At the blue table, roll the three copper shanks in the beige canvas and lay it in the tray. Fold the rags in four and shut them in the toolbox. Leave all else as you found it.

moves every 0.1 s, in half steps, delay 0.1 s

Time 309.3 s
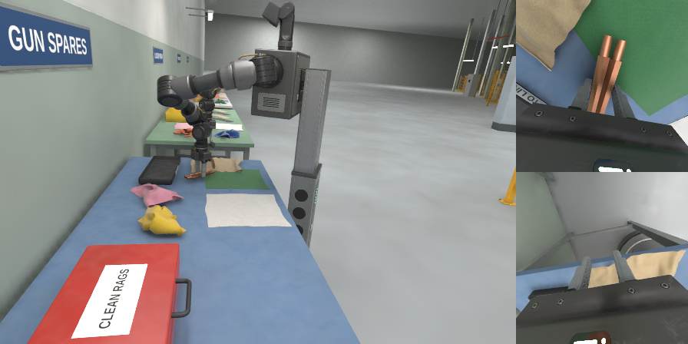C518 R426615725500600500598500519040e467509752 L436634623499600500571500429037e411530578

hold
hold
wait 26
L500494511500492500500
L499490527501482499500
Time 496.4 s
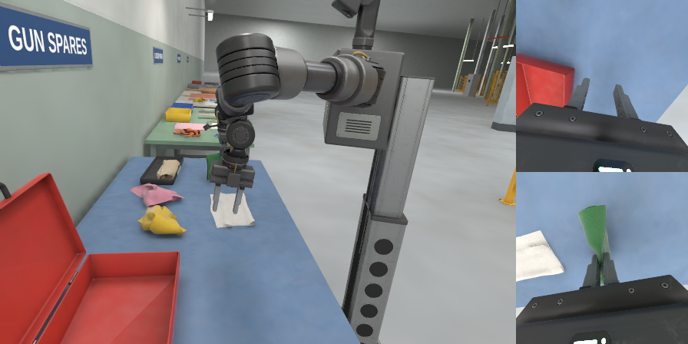C518 R463604614499600501480499598007e508503641 L482595446486599498598514517045e494502393

R505440449499488499500
R504450446500486500500e490460479
R507458443501486499500e485466472
R510468443501488499500e484472468
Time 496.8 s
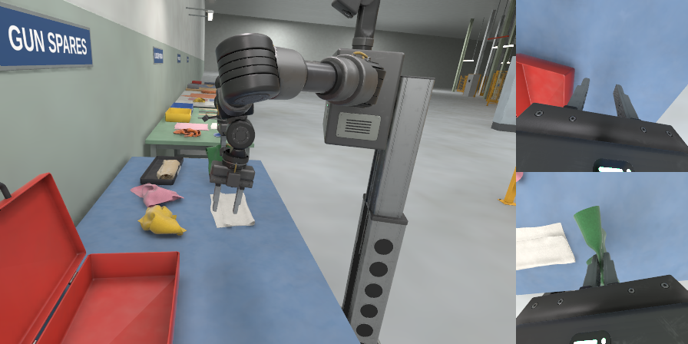C518 R464592603499600501470499595007e506495637 L482595446486599497598514517045e494502393

R513476440503488500500
R517482439504488501500
R517484436504488501500
R520486433504490501500
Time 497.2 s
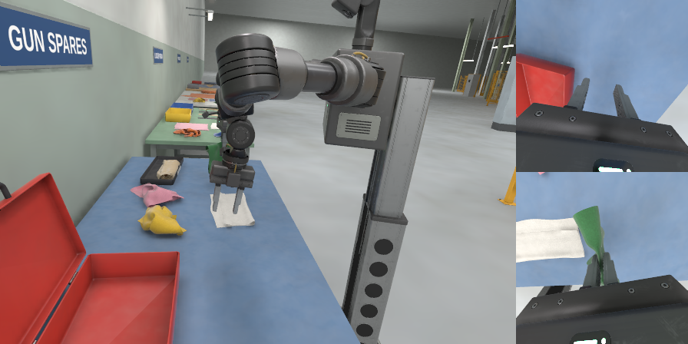C518 R466589593499600503464497593007e503492630 L482595446486599498598514517045e494502393

R522486430504490501500
R525490427504488501500
R525492427501488501500
R523496439501490501500
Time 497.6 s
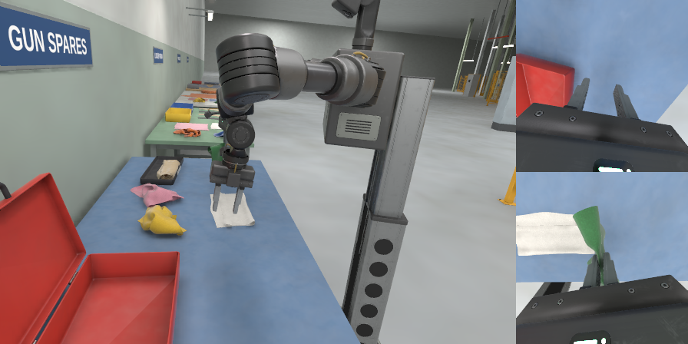C518 R471586577497600506456494590007e499490621 L482595446486599498598514517045e494502393

R517498456501494501500
R511500477503496500500
hold
R500500500
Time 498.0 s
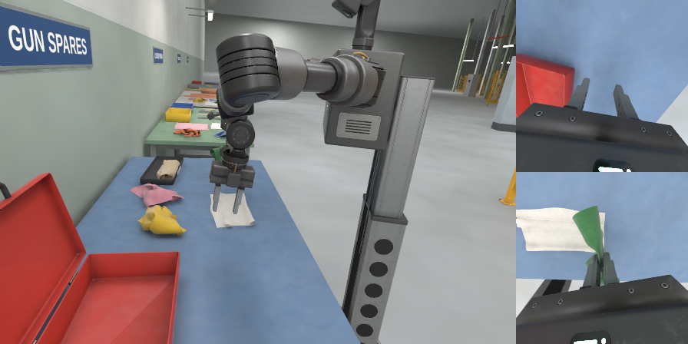C518 R474586571497600507453492588007e497490616 L482595446486599498598514517045e494502393

hold
hold
hold
hold
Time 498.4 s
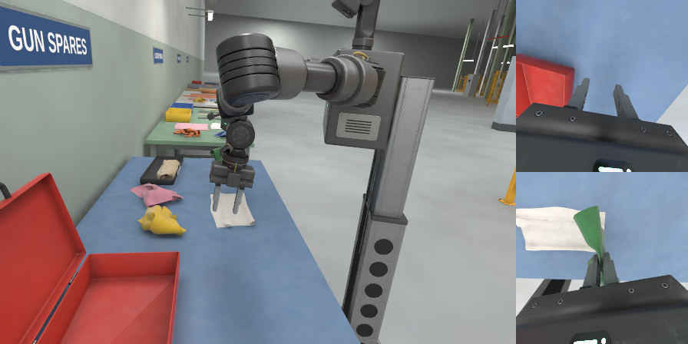C518 R474586571497600507453492588007e497490616 L482595446486599498598514517045e494502393

hold
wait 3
B501500503
B502500510
B503500519
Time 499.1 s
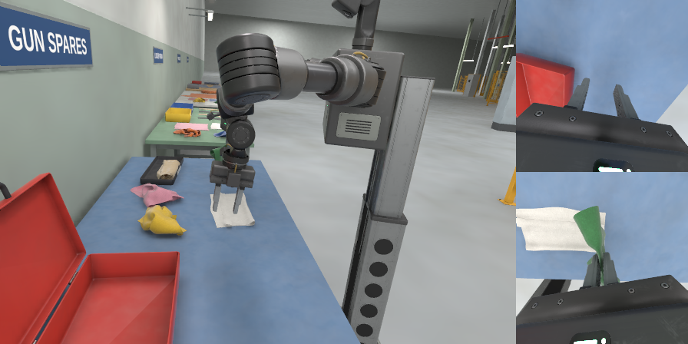C518 R472586569497600507452492587007e496490615 L483595445486599497597514519045e494502392

B504500528
B506500536
R500500497 L503500497 B508500543
R500500497 B509500550
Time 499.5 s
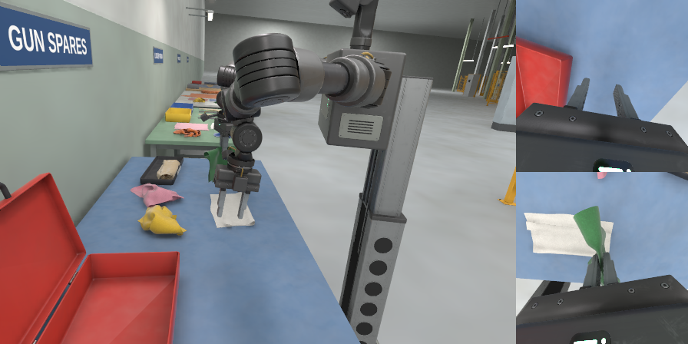C518 R465586556496600506443492582007e484490606 L489595434487599496595514529045e505502383

B510501557
B511501564
R500498497 B512501569
B512501571
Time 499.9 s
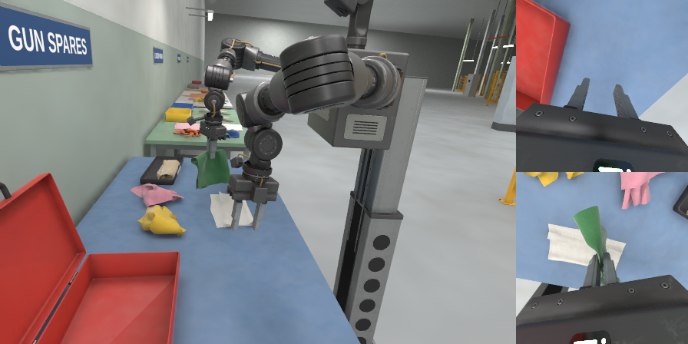C518 R455586532495600506429492570007e466490586 L502595416488599493588514546045e526502371

L501500499 B513501576
B514501581
B514501584
R501500499 L501500499 B515501586
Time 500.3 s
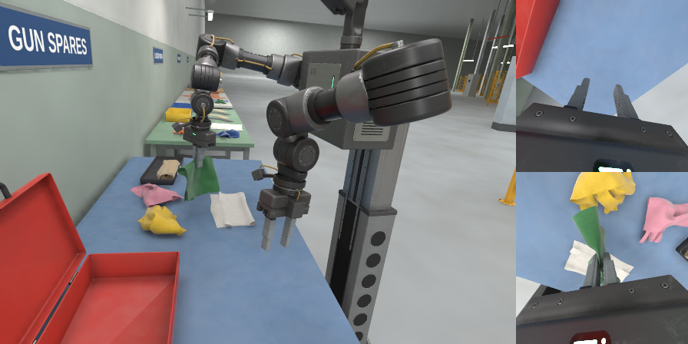C518 R450586505494600505416493554007e449490556 L520595401489599491577514563045e556502360

B515501587
B515501588
B515501587
B515501585
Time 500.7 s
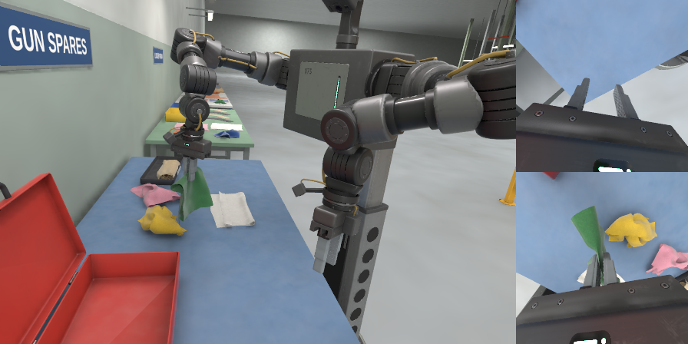C518 R452586470493600503405492531007e438490519 L545595387492599489558514580045e591502357

B515501584
B514501581
B513501577
B512501573
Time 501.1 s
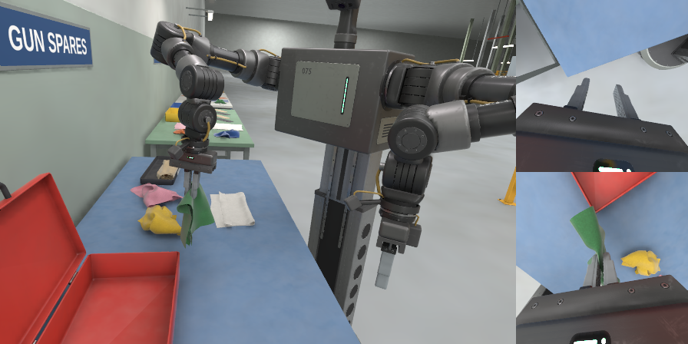C518 R462586439493600501401492508007e436490483 L572595380495599487538514591045e623502362

B512501568
B511501562
B510501555
R497500503 L497500500 B508501548
